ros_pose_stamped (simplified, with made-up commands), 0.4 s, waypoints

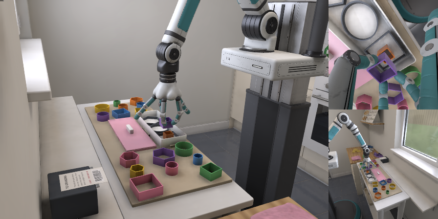R 504 53 101, 0 0 -100, 6 100 0, 43, tips 0 -29 147, 105 -34 136, 17 24 147, -17 24 147, -107 -35 134. Base. Camera 931 947 496, -40 -85 -34, -91 41 2
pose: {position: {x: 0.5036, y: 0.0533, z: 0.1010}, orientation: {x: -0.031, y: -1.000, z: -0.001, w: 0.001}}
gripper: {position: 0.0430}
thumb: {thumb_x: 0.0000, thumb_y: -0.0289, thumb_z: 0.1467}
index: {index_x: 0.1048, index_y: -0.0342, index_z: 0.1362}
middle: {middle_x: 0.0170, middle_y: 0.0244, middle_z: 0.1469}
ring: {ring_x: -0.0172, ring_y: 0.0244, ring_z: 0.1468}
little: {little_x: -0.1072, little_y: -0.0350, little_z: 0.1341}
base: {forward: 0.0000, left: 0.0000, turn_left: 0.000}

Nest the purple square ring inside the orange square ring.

pose: {position: {x: 0.4931, y: 0.0550, z: 0.0878}, orientation: {x: -0.013, y: -1.000, z: -0.001, w: 0.001}}
gripper: {position: 0.0280}
thumb: {thumb_x: 0.0000, thumb_y: -0.0259, thumb_z: 0.1454}
index: {index_x: 0.1088, index_y: -0.0355, index_z: 0.1319}
middle: {middle_x: 0.0170, middle_y: 0.0214, middle_z: 0.1459}
ring: {ring_x: -0.0165, ring_y: 0.0225, ring_z: 0.1459}
little: {little_x: -0.1077, little_y: -0.0348, little_z: 0.1336}
base: {forward: -0.0002, left: 0.0000, turn_left: 0.000}
